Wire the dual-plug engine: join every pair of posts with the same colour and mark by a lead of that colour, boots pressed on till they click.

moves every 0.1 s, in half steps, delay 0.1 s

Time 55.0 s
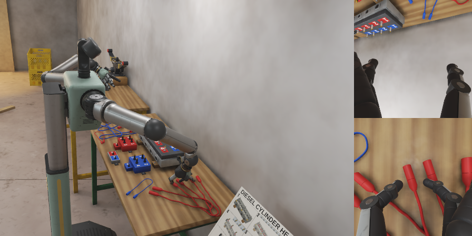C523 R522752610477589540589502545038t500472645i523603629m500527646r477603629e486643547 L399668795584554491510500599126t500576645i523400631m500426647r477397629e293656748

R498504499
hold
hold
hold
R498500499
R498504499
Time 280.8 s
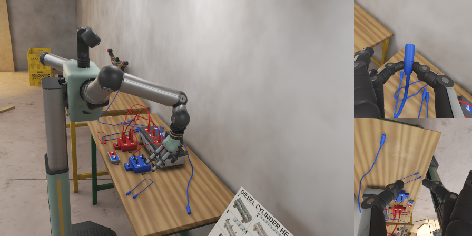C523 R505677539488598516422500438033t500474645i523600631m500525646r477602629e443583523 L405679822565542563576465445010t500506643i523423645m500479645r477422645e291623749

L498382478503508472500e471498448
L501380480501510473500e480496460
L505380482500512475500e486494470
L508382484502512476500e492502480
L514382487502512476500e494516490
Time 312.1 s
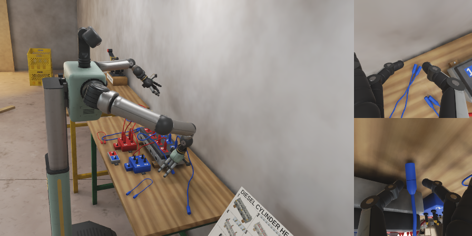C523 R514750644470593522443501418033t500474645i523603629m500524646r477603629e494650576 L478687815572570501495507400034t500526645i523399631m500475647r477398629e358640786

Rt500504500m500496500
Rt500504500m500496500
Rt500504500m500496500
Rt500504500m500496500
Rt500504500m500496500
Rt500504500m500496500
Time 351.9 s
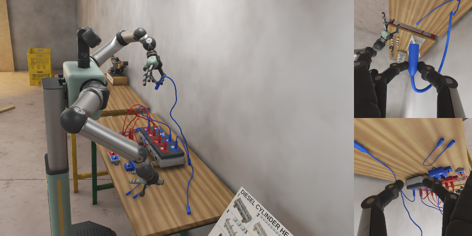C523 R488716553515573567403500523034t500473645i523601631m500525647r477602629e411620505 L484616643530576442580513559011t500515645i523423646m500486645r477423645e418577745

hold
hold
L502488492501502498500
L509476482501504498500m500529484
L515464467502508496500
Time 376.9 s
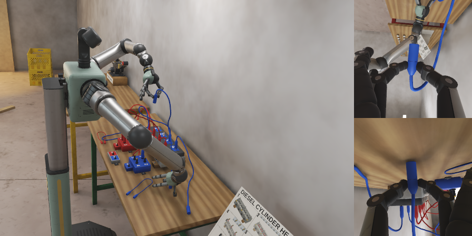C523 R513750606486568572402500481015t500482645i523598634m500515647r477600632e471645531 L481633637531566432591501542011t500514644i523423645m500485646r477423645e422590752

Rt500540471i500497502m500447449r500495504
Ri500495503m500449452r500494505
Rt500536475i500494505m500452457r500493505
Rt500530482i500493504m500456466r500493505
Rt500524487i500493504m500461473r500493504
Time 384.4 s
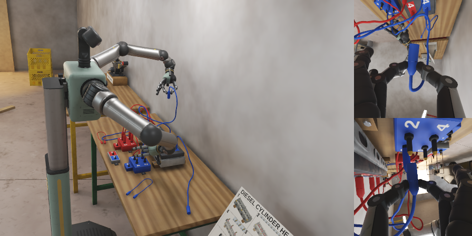C523 R473727653443546568423499437010t500487643i523577645m500514646r477583643e481650546 L500653720504563422600500506011t500514644i523423645m500485646r477423645e413597765

R499516502
R498514499498500499500
R496514500
hold
R497502501
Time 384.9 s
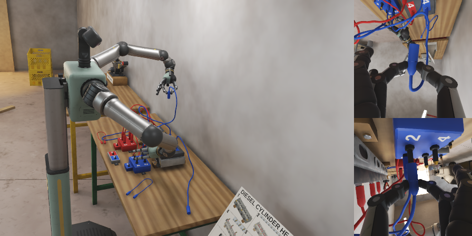C523 R473732653443547567423497437010t500487643i523577645m500514646r477583643e482652549 L500653720504563422600500505011t500514644i523423645m500485646r477423645e413597765

hold
hold
R498506499
R498516499
R497520501
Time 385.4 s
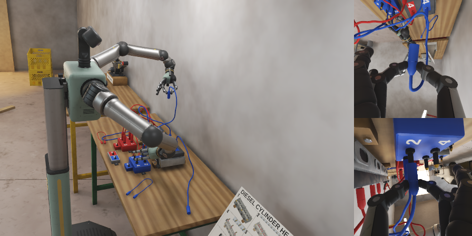C523 R473734653443547567423497437010t500487643i523577645m500514646r477583643e482653549 L500653720504563422600500506011t500514644i523423645m500485646r477423645e413597765

R498522499500500500500
R498522499
R496524498t500536476m500446449
R496528498
R496526498
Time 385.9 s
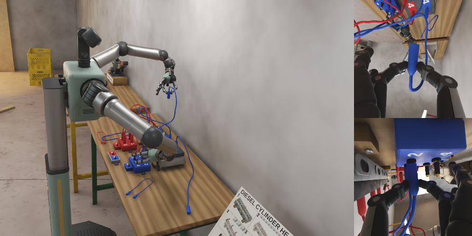C523 R473738654443546568423497436010t500487643i523577645m500514645r477583643e483655551 L500653720504563422600500506011t500514644i523423645m500485646r477423645e413597765

R496526498t500536474m500446452
hold
R496522498
R496518498
L500498500
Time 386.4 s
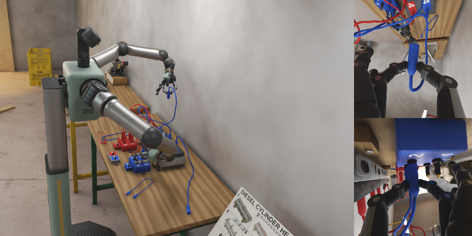C523 R474738654442545568423498436010t500487642i523577645m500515645r477583643e483656552 L499653720504563422600500505011t500514644i523423645m500485646r477423645e414597764

hold
hold
hold
R496510498
R496504498t500528483m500454468r500504497
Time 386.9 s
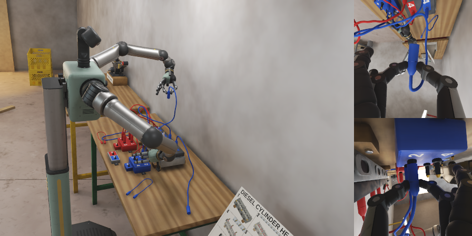C523 R474738654442546568423497436010t500487642i523577645m500515645r477583643e483656552 L499653719504563422600500506011t500514644i523423645m500485646r477423645e413597764

R496502498t500511496m500481493r500502499
Rt500500499m500499500r500501500
Rt500499500m500500501
Rm500500499
Rt500500499
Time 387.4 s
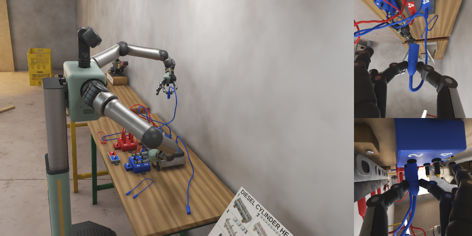C523 R474738653443546567423497436014t500485643i523577645m500517647r477584643e483655551 L500653720504563422600500506011t500514644i523423645m500485646r477423645e413597765

Rt500497500i500505498m500503499r500503498
Rt500491501i500511494m500507500r500508495
Rt500487502i500514492m500510500r500513491
Rt500490502i500514492m500506501r500513491
Rt500495501i500512492m500503500r500509492
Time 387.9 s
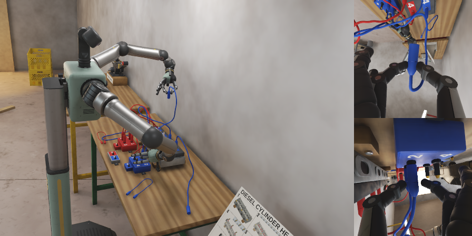C523 R473738653443547567423497437030t500477644i523588640m500524646r477593637e483655551 L500653720504563422600500506011t500514644i523423645m500485646r477423645e413597765

Ri500511492r500507494
R499496497i500506495r500505495 Lm500531482
R505478487499502497500i500504497r500504497e500480487
R512454473497506494500i500504496r500502498 L496502500
R524432451491512491500 L496514500
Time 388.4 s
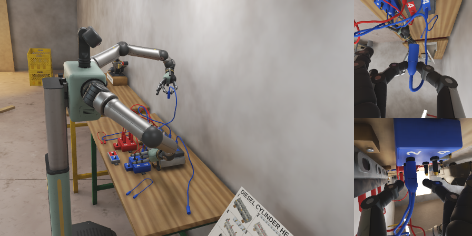C523 R474735651444548568422498438034t500474644i523600631m500525646r477602629e482654550 L500653720504562422600500505011t500514645i523423645m500485646r477423645e413597765

R530418427490518490500 L495532502498502499500
R528424409490522490500r500503497 L494552506
R523438401489526492500r500504496 L495568509496500500500
R518452394488530493500r500504496 L497576510496500500500
R515464388489532494500r500504496 L496578512
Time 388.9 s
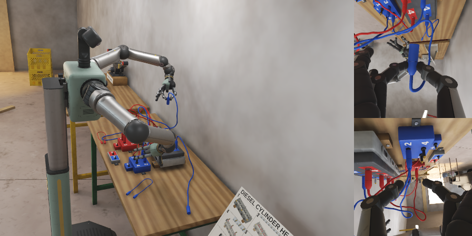C523 R482717629464559572411500455034t500474644i523602629m500525646r477599632e468637527 L499666721503561421600500504011t500514645i523423645m500485646r477423645e414603766

R510474383490534497500r500504496 L495576509496500498500
R506482378490536497500r500504496 L494576508
R502490381490536497500e394460457 L494574506496500500500
R501496380491536500500 L497576505496500500500
R500502382491536500500 L498576504496500500500
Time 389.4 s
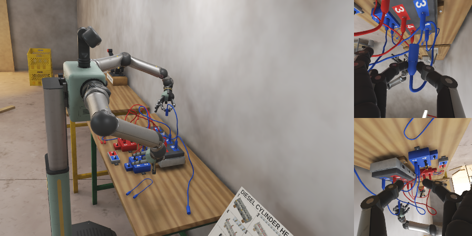C523 R485712596491567573401500487034t500474644i523602629m500525646r477599633e438623509 L499687723503558419600500504011t500514645i523423645m500485646r477423645e418615767

R499508379491534500500r500504496 L497576505496500498500
R498512381493532501500 L496574503496500498500
R498514385493530501500e443482497 L495574502
R495514411493522501500r500504496e460494499 L496558500497500501500
R497510442496514500500e478498499 L497536501
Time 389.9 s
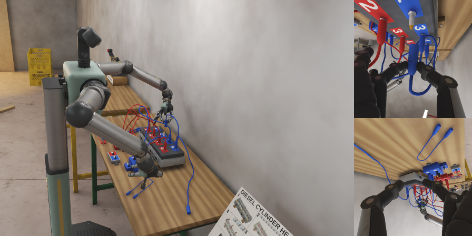C523 R485715563512572568402499518034t500474644i523603629m500525646r477598633e416615506 L499708723503555417600500503011t500514645i523423645m500485646r477423645e422629764

R499504472e494498499 L497516501
R498500495500502500500e503496499 L497504501
Rr500504496e503502499
R496498503
hold
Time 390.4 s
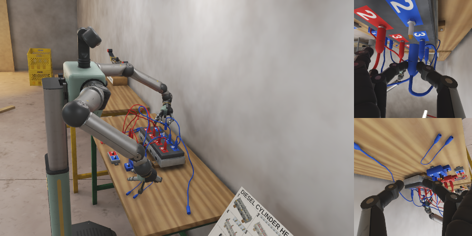C523 R486716558515573567403500522034t500474644i523602629m500525646r477598633e413614506 L499712723503555416600500503011t500514645i523423645m500485646r477423645e423633762

hold
Rr500504496
hold
L498498499
hold
Rr500504496
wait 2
L488506501491500500500
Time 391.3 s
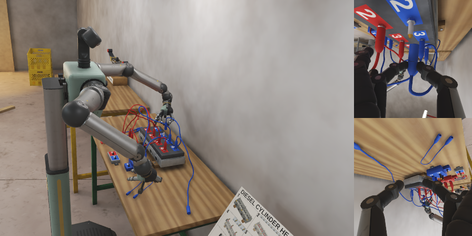C523 R485716558515573567403500522034t500474644i523603629m500525646r477597634e413614506 L499711723503555417600500503011t500514645i523423645m500485646r477423645e423633762

L479514500485500499500
Rr500504496 L483516502489500499500
L492514502m500530484
L497516501
L498516499
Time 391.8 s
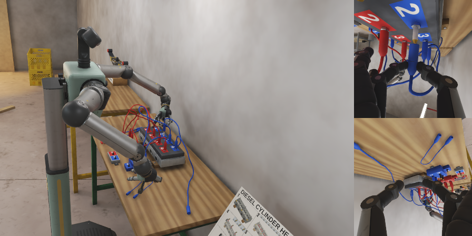C523 R485716558515573567403500522034t500474644i523602629m500525646r477597634e413614506 L497714723503549413600500503011t500514645i523423645m500485646r477423645e422637763

Rr500504497 L497508501
hold
L496498503
Rr500504496
hold
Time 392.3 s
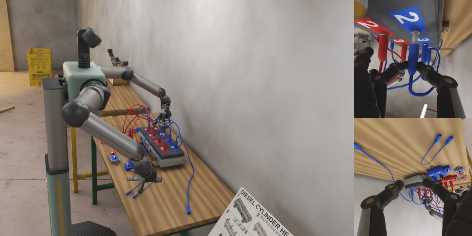C523 R485716558515573567403500522034t500474644i523602629m500525646r477599632e413614506 L497717723503549413600500503011t500514645i523423645m500485646r477423645e423639762

Rr500504497 L497506501
L497514501
L497516501
L496518500t500478489m500533481
L496518500t500474486m500538476
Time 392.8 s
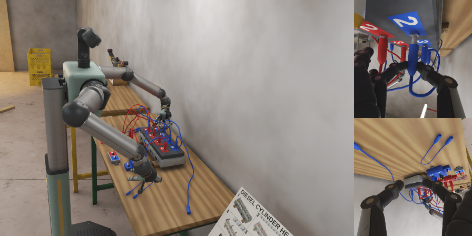C523 R485716558515573567403500522034t500474644i523602629m500525646r477602629e413614506 L497718723503549413600500503011t500514645i523423645m500485646r477423645e423640761

Lt500470483m500543470
Lt500467479m500547464
Lt500464476m500550458
L497498501500500500500t500461472m500553452
hold
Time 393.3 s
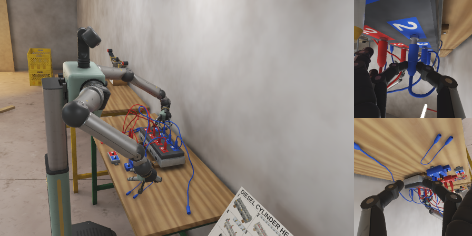C523 R485716558515573567403500522034t500474644i523602629m500525646r477603629e413614506 L497720723503549413600500503010t500513644i523423645m500485645r477423645e424641760

Lt500462473
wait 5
Lt500464475m500552455
Lt500481491m500531484
Lt500501500m500501500
Lm500500501
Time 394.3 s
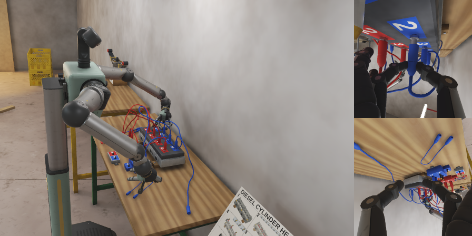C523 R485716558515573567403500522034t500474644i523602629m500525646r477603629e413614506 L497720723503548413600500503010t500513644i523423645m500485645r477423645e424641760

Lm500499500
Lt500500499
Lt500501499m500500499
Lt500505499i500497499m500496499r500497499
Lt500509500i500487493m500493500r500487493
Lt500509501i500486492m500492500r500483491
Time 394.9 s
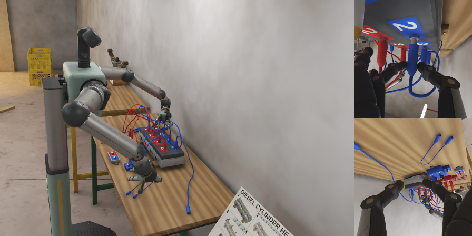C523 R485716558515573567403500522034t500474644i523602629m500525646r477603629e413614506 L497720723503549413600500503019t500518644i523421645m500481646r477421645e424641760

Lt500506501i500486492m500496501r500481488
L496498500509500500500i500488492m500500501r500487491
L496496500522500501500i500490493
L496496500522500501500i500492494r500496497
Lr500496497
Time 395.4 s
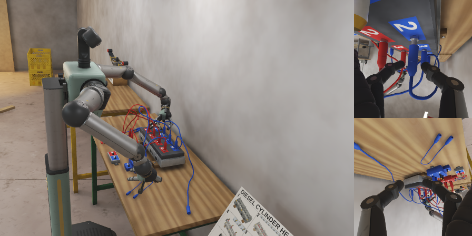C523 R486716558515573567403500522034t500474644i523602629m500525646r477603629e413614506 L497720723503557418600500503030t500524645i523402633m500477647r477401632e423637761

Li500497497
Li500499499
hold
L494496499i500497497r500499499
L491492500
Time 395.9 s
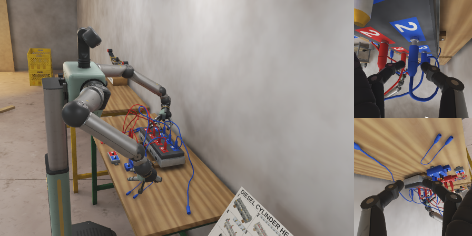C523 R486716558515573567403500522034t500474644i523602629m500525646r477603629e413614506 L497720723502559419600500503030t500525645i523399631m500477647r477398630e423635762

L493492501
L496496498
hold
hold
Lt500499501i500498498m500503500
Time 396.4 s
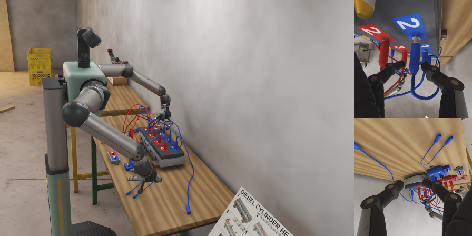C523 R485716558515573567403500522034t500474644i523602629m500525646r477603629e413614506 L496719722502559419600500503030t500525645i523400631m500477647r477397629e422634763

Lt500496501m500506500
Lt500496500
Lt500494500m500506500
Lt500494500m500506500
Lm500506500
Lt500499500m500506500
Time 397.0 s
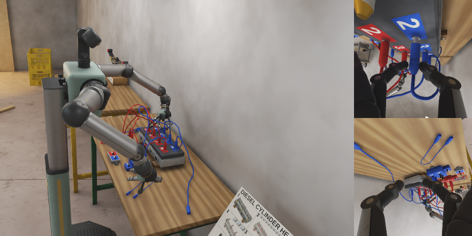C523 R485716558515573567403500522034t500474644i523602629m500525646r477603629e413614506 L496719722502559419600500503018t500520645i523400632m500484647r477397629e422634763

Lt500498499m500502499
Lt500481491i500499499m500528485r500503503
Lt500465480i500502502m500546465r500506505
Lt500458470i500505504m500553449
Lt500459471i500506505m500552450r500506505
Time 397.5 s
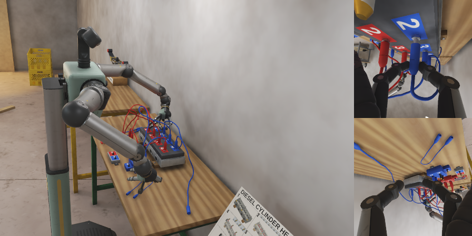C523 R485716558515573567403500522034t500474644i523602629m500525646r477603629e413614506 L496719722502559419600500503011t500517644i523402633m500489646r477401632e422634763

Lt500460472i500507505r500506505
L497496501i500506504r500506505
L500496500t500461473r500507505
Li500505503
L499496502501500498500i500506503
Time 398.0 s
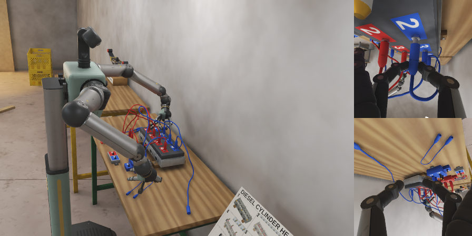C523 R485716558515573567403500522034t500474644i523602629m500525646r477603629e413614506 L496719722502559419600501503010t500515644i523411639m500488646r477409639e423634762

Li500506503m500553449r500502501
Li500505503r500502501
L499498502i500505503r500503501
L497506501i500505502r500503502
L497514501i500502501r500504502
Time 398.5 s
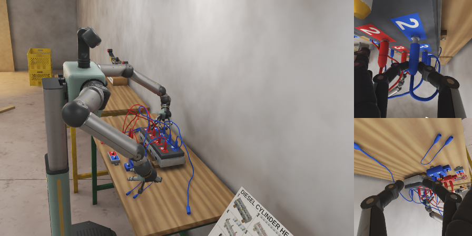C523 R485716558515573567403500522034t500474644i523602629m500525646r477603629e413614506 L497719722502559419600500503010t500515644i523418644m500488646r477414641e423634762

L497520501i500501500r500505502
L497528501i500502501m500553450r500502501
L496534503t500462474i500502501r500503501
L496538503t500461473r500504502
Li500501500r500503501
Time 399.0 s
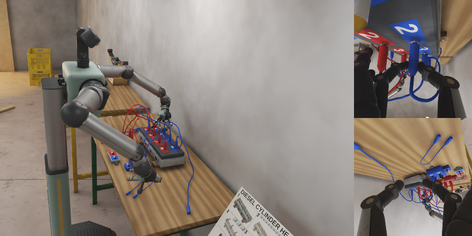C523 R485716557515573567403500522034t500474644i523603629m500525646r477603629e413614506 L497722722503559419600499503010t500515643i523422645m500488646r477419644e424637761

Lt500462474r500503501
L495518502
L495516502
hold
hold
L496514500
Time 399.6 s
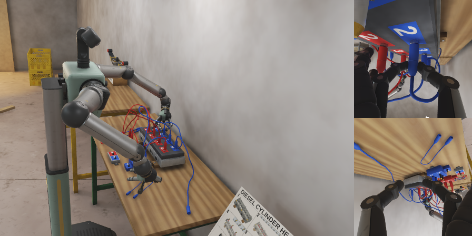C523 R485716558515573567403500522034t500474644i523602629m500525646r477603629e413614506 L497722722502559419600500503010t500515643i523423645m500487646r477423645e424637761

L496510500
L496506500t500469482m500546466
L496504500t500489495m500519492
Lt500501500m500501500
Lm500501500
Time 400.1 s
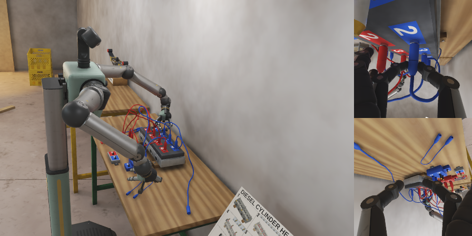C523 R486716558515573567403500522034t500474644i523602629m500525646r477603629e413614506 L497722722502559419600500503011t500516643i523423645m500487646r477423645e424637761

Lm500501500
L496504500t500501500m500501500
Lt500502500m500499499
R497498501 Lt500508500i500492496m500492499r500492496
Lt500513501i500486492m500488499r500486492
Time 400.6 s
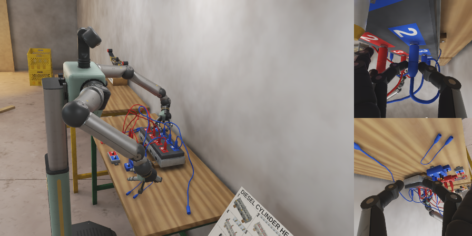C523 R486716558515573567403500522034t500474644i523602629m500525646r477603629e413614506 L497723722502559420600500503016t500518644i523422645m500484647r477422645e424637761

Lt500511501i500486492m500490500r500486492
Lt500506501i500487491m500495500r500487491
Lt500501500i500490493r500490493
L498494504t500498500i500492494r500492494
L501474512
